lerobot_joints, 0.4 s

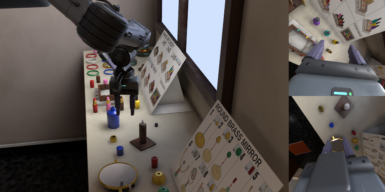R joints 59 52 -97 119 -70 -31 73, 306 -227 198, 0 0 -100, 98 -18 0, 38. L joints 39 59 -109 124 27 -59 -62, 331 199 186, 57 -7 -82, 52 -73 43, 78. Torso joints 651. Base. Camera 218 -1304 799, 13 88 -45, 99 -15 -1
{"right_j1.pos": 59.1, "right_j2.pos": 51.9, "right_j3.pos": -96.7, "right_j4.pos": 118.8, "right_j5.pos": -70.4, "right_j6.pos": -31.3, "right_j7.pos": 73.0, "right_grip.pos": 41, "left_j1.pos": 38.8, "left_j2.pos": 58.6, "left_j3.pos": -108.9, "left_j4.pos": 124.4, "left_j5.pos": 26.6, "left_j6.pos": -59.5, "left_j7.pos": -61.6, "left_grip.pos": 83, "t1.pos": 651.3, "forward.pos": 0.0, "left.pos": 0.0, "turn_left.pos": 0.0}

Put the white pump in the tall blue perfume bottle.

{"right_j1.pos": 59.3, "right_j2.pos": 46.7, "right_j3.pos": -96.2, "right_j4.pos": 113.7, "right_j5.pos": -70.8, "right_j6.pos": -30.4, "right_j7.pos": 73.8, "right_grip.pos": 34, "left_j1.pos": 26.9, "left_j2.pos": 45.7, "left_j3.pos": -115.7, "left_j4.pos": 116.4, "left_j5.pos": 67.9, "left_j6.pos": -47.8, "left_j7.pos": -106.4, "left_grip.pos": 83, "t1.pos": 651.5, "forward.pos": 0.0, "left.pos": 0.0, "turn_left.pos": 0.0}
